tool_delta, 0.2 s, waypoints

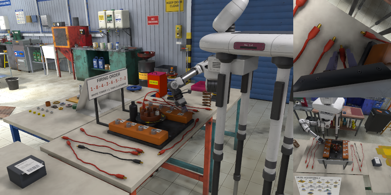R 260 643 1564, 42 89 -16, 10 -23 -97, 28. Base. Camera 662, -1 31 95, 100 4 0

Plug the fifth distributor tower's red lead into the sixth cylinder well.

R500500500500500500472
